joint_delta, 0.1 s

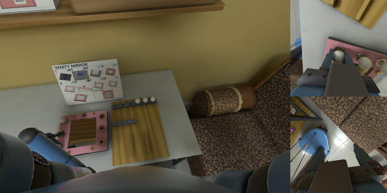R joints 99 -8 117 0 -109 -76, 32 -511 117, 0 0 -100, -40 -92 0, 94. L joints 61 -1 102 0 -101 47, 247 519 71, 0 0 -100, 95 31 0, 36. Torso joints 772. Base. Camera 100 3 884, 54 3 -84, 5 -100 0

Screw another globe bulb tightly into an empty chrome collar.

L501499500502502235494 B500500500
